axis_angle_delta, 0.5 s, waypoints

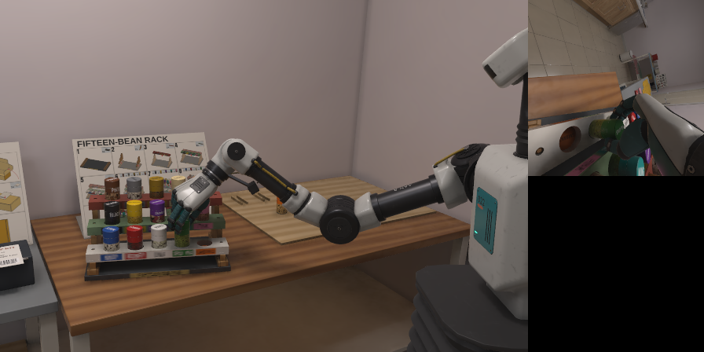R 707 -307 122, 39 -25 -89, 55 84 0, 32, tips 15 22 124, 24 69 125, 6 69 126, -10 43 56, -22 42 51. Base. Camera 542 892 612, -3 -96 -28, -100 2 4

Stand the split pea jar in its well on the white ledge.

position: 0.0 0.0 -1.1; gripper: 1.7; thumb: 0.1 1.7 -0.4; index: -0.1 -0.7 -0.2; middle: 0.0 -0.8 -0.3; ring: 0.0 0.0 0.0; little: 0.0 0.0 0.0
